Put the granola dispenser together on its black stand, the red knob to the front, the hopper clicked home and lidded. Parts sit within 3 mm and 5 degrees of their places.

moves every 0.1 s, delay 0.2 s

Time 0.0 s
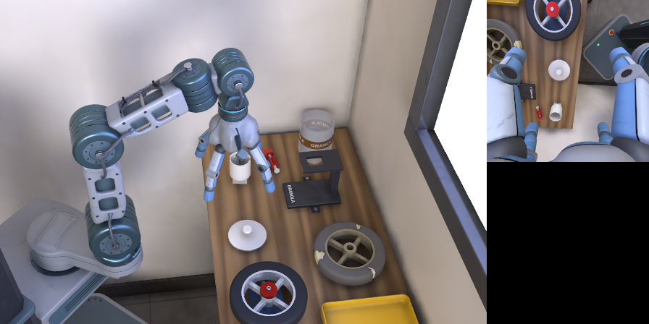C545 R495741489500600500417500556160t500407658i593500658m500593658r407500658e430700470

hold
R500498500
R500492500e500492500
R500484500e500483500
R500477500e500478500
R500473500e502478501
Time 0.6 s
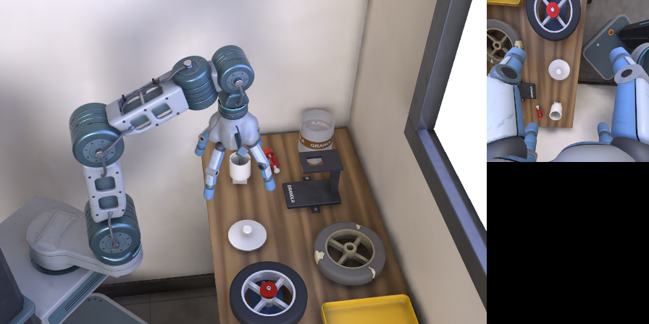C545 R495738489500600500417500556160t500407658i593500658m500593658r407500658e430699470

R500475500e501479501
R500478500e500479500
R500480500e500479500
R500479500e500479500
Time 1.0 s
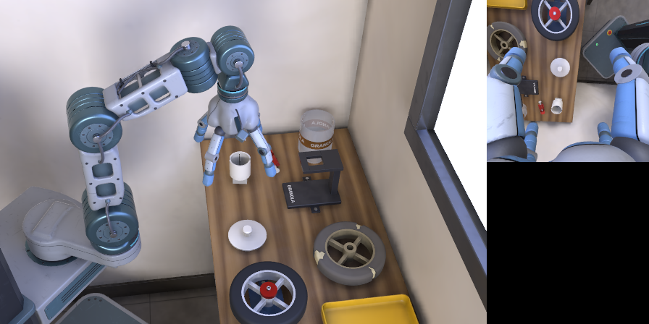C545 R495727489500600500417500556160t500407658i593500658m500593658r407500658e431689471

R500480500e500479500
R500482500e499479499
R500488500e497481498
hold
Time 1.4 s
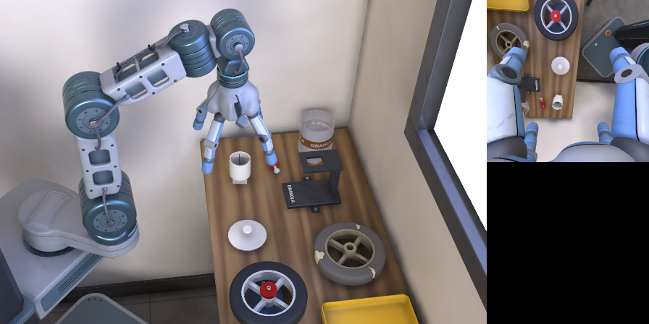C545 R495719489500600500417500556160t500407658i593500658m500593658r407500658e431680471

hold
hold
hold
hold
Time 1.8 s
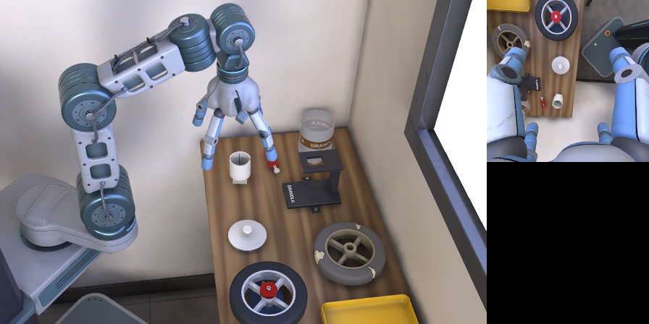C545 R495717489500600500417500556160t500407658i593500658m500593658r407500658e430675470

B500500499
B503500493
B506500482
B510500470
R500500499 B513499459
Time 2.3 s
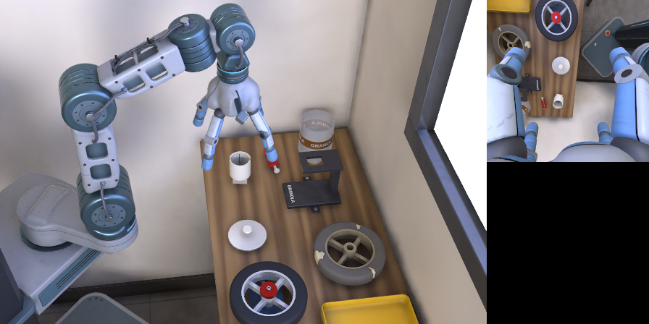C545 R496716488500600500418500557160t500407658i593500658m500593658r407500658e430675470

B517499450
B520499443
B522499437
R500499500 B523498431
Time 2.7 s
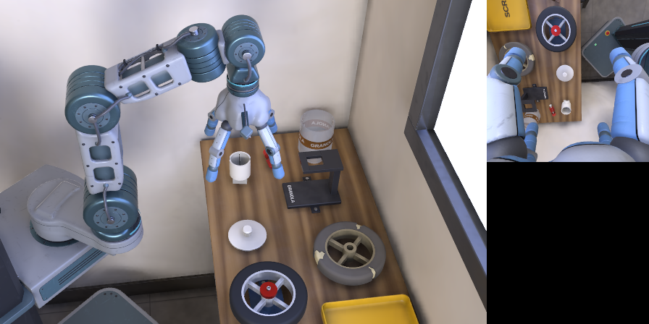C545 R501717477500600500426500567160t500407658i593500658m500593658r407500658e433675469

R500499499 B525498427
B526498426
B526498426
B526498426
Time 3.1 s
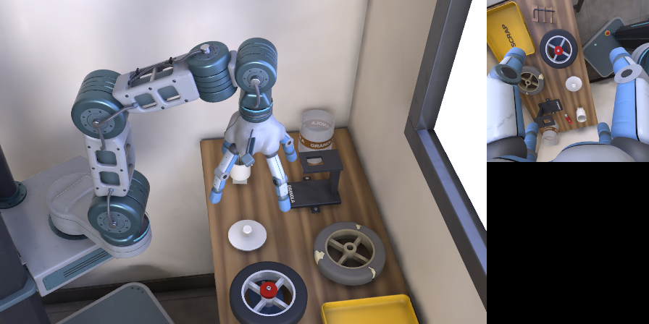C545 R507716459500600500443500582160t500407658i593500658m500593658r407500658e438675465

B525498428
B524498432
B522498438
B519499446
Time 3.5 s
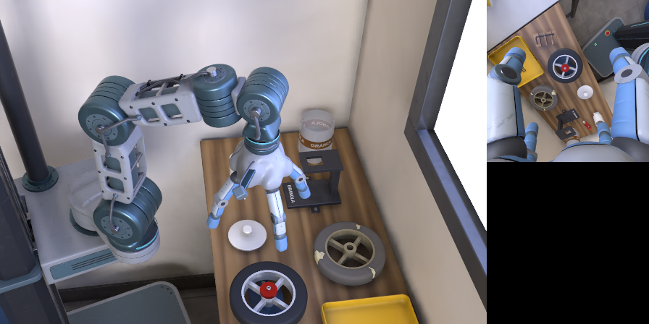C545 R508716439500600500463500593160t500407658i593500658m500593658r407500658e443675461

B516499454
B513499462
R500500501 B509499471
B506499483
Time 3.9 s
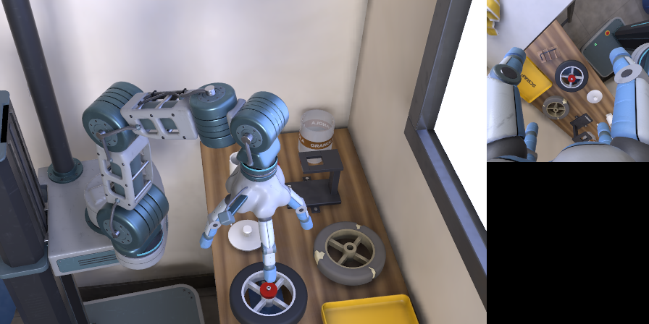C545 R506716425500600500479500598160t500407658i593500658m500593658r407500658e446675457

R500500501 B502499493
hold
hold
hold
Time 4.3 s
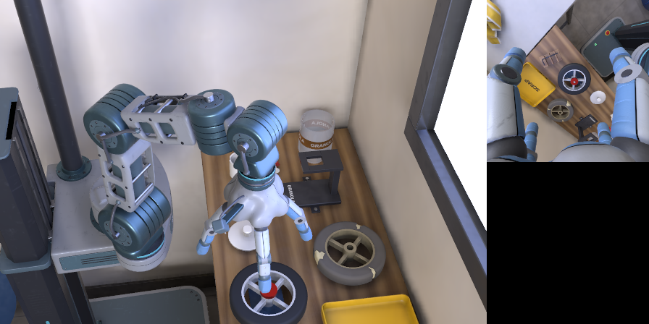C545 R506717421500600500483500599160t500407658i593500658m500593658r407500658e447675456

hold
hold
R499503509500499500500t500506500i494500500m500494500r506500500 B500500500
R499506520500498500500t500512500i488500500m500488500r512500500
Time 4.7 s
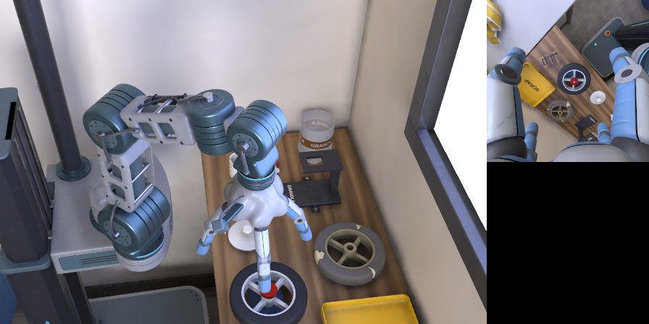C545 R506717421500600500483500599160t500407658i593500658m500593658r407500658e447675456

R499513532500496500500t500511500i489500500m500489500r511500500
R499519541500495500500t500511499i489500499m500489499r511500499
R498523547500494500500t500511500i489500500m500490500r511500500
R497524549501494500500t500511500i489500500m500489500r511500500
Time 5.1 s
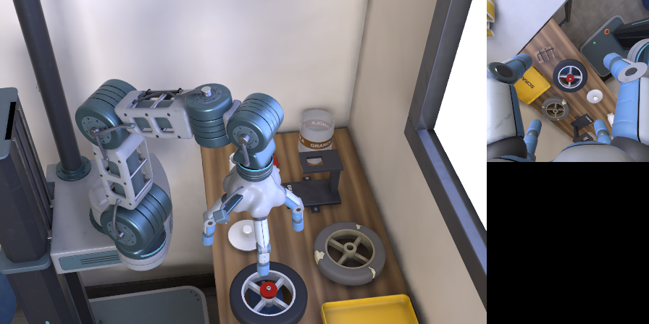C545 R505721431500600500479500598144t500419658i582500658m500582658r418500658e443676459

R497525549501494500500t500512500i489500500m500489500r511500500
R498525549500494500500t500511500i489500500m500489500r511500500
R498525549500494500500t500512500i489500500m500489500r511500500e490505492
R498524549500493500500t500512500i489500500m500489500r511500500e495505490
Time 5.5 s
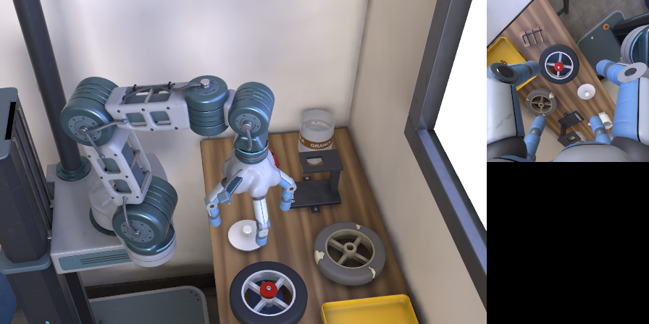C545 R504732452500600500471500596116t500434658i568500658m500569658r432500658e434677463

R497523550500493500500t500512500i489500500m500489500r511500500
R497524551501494500500t500505500i488500500m500488500r512500500
R498525550501494500500t500505500i495500500m500495500r505500500
R498525549501494500500i495500500m500495500r505500500
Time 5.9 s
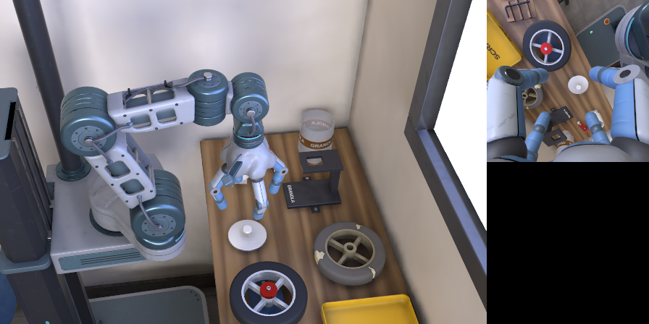C545 R503742473500600499462501592088t500449658i555500658m500556658r445500658e432680459

R498525550501494500500t500505499i493500499m500493499r507500499
R498525550501494500500t500514497i478500495m500478495r522500495
R498525550501494500500t500499500i499500500m500498500r501500500
R498525550501494500500t500496501
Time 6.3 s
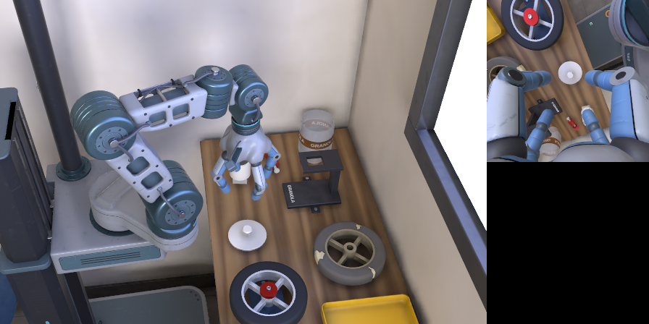C545 R502753494500600499454501589074t500454657i547500657m500547657r453500657e439681458

R498525550501494500500m500509502
R498525550501493500500
R498525550501493500500t500499500e535490531
R498525550501494500500
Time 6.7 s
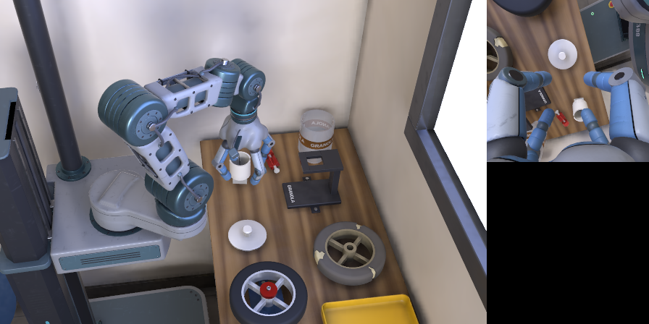C545 R501764515500600499446501584074t500453657i547500658m500546658r453500658e451679464

R498525549501494500500
R498526550501494500500
R499527547501495500500
R499526542501495500500
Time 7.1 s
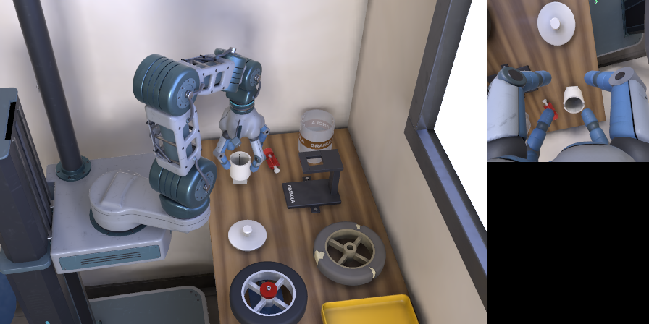C545 R499775536500600499438501579076t500452657i547500658m500547658r453500658e465676480

R500522530501496500500
R500517518
R500510507
hold
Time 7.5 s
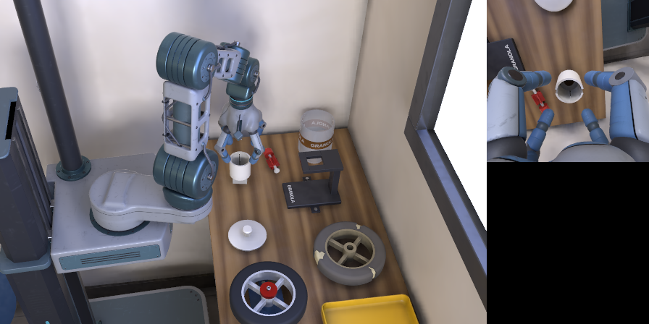C545 R499786551499600499433500574076t500452657i547500658m500547658r452500658e473676499

hold
hold
R500507501500499500500
R499515503
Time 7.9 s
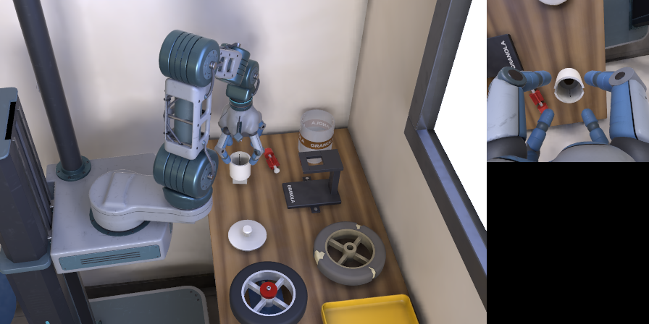C545 R499787552500600500433500575076t500452657i547500658m500547658r452500658e474677502

R499521503500499500500
R499523502t500505500i495500500m500495500r505500500
R500520500
R500516500t500505500i495500500m500495500r505500500
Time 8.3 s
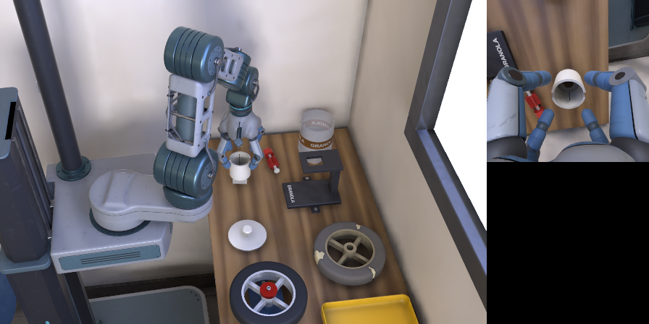C545 R498794553500600500432500574075t500453657i547500658m500547658r453500658e476678506

R500509500t500505500i495500500m500495500r505500500
Rt500505500i495500500m500495500r505500500
Rt500505500i495500500m500495500r505500500
Rt500505500i495500500m500495500r505500500
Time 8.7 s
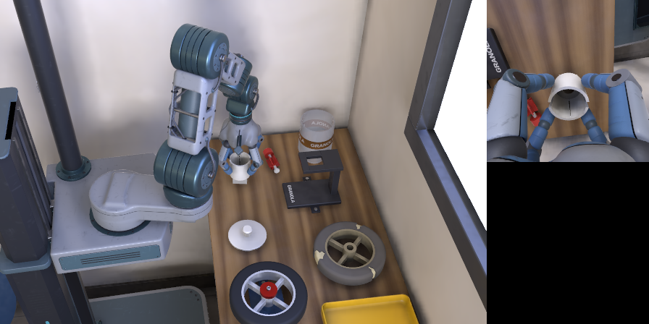C545 R498800553500600500432500574062t500460657i541500658m500540658r459500658e479679511

Rt500505500i495500500m500495500r505500500
Rt500499500i499500500m500499500r505500500
Rt500507497i488500496m500488496r511500496
Rt500515494i477500491m500477491r522500491
Rt500521491i468500485m500468485r531500485
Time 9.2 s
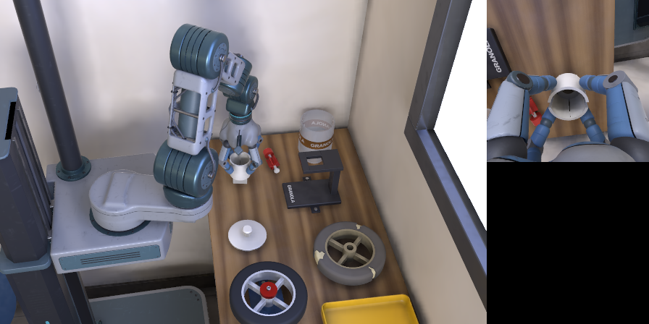C545 R498800553500600500432500574055t500463658i538500658m500537658r464500658e479679511

Rt500520492r530500486
R500498499i469500486
R501491499
R504482499
R512471497500499500500
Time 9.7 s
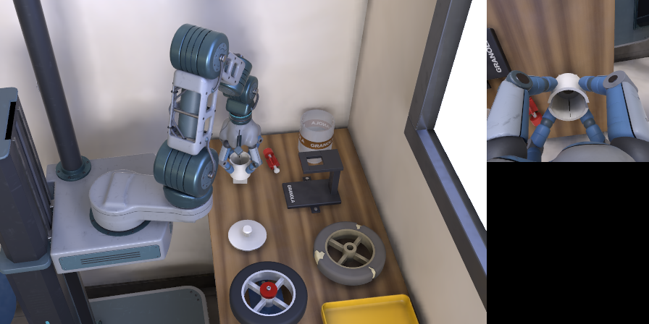C545 R498799553500600500432500574051t500465656i536500657m500536657r465500657e479679511

R519464493500498500500
R526461491500497500500
R530461490500497500500
R533462490500497500500
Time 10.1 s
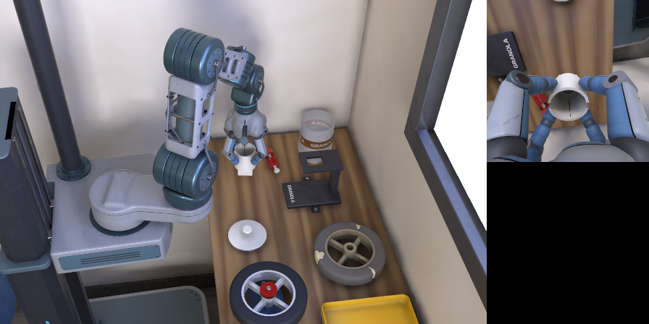C545 R503788552500600500431500573051t500465656i536500657m500536657r465500657e476677503

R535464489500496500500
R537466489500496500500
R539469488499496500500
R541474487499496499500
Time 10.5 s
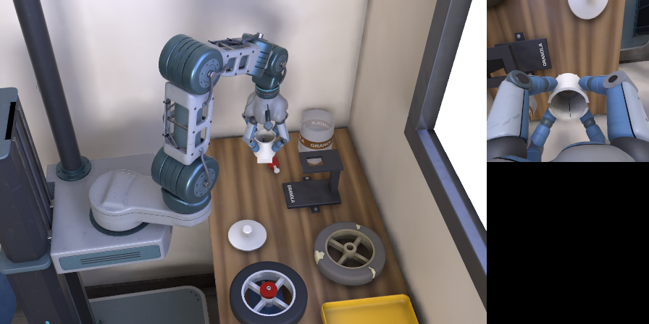C545 R517772547500600501428499569051t500465656i536500657m500536657r465500657e476676496

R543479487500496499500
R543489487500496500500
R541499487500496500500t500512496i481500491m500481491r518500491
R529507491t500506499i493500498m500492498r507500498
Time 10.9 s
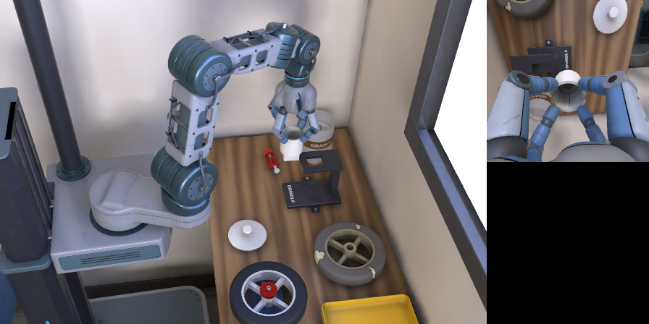C545 R534760542500600500423500564028t500475653i523500653m500522653r478500653e481677497

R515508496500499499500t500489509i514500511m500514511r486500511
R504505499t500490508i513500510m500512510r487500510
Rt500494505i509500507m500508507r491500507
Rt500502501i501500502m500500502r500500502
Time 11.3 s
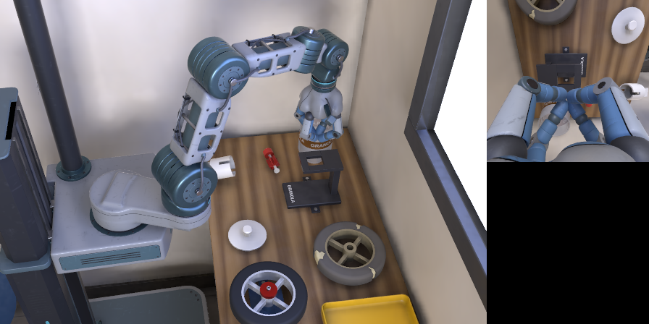C545 R547761538499600500421499561010t500483652i512500650m500513650r488500650e489680499

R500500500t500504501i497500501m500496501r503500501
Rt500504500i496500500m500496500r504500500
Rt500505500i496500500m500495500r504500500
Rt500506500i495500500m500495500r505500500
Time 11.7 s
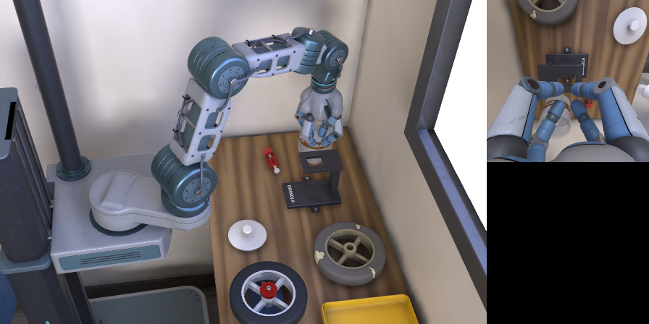C545 R547762538500600500421500561021t500479658i520500657m500519657r480500657e489680499

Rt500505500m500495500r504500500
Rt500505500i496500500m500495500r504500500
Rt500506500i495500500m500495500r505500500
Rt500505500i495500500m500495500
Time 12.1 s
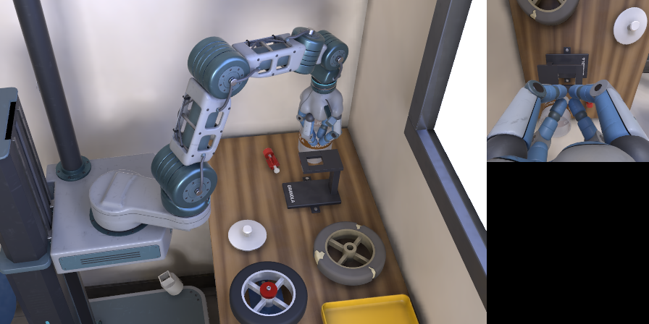C545 R547762538500600500421500561009t500485658i515500657m500514658r485500657e489680499

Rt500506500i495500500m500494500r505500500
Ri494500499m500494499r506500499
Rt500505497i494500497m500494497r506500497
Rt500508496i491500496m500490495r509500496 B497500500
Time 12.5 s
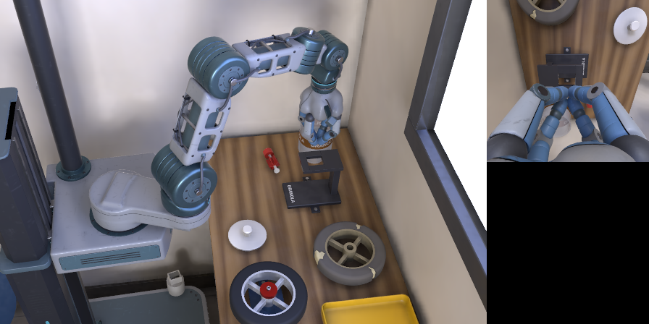C545 R547762538500600500421500561002t500489659i512500659m500511659r488500659e489680499

Ri491500496 B488500500
B474500500
B461500500
Rt500507497i492500496m500491496r508500496 B451500499
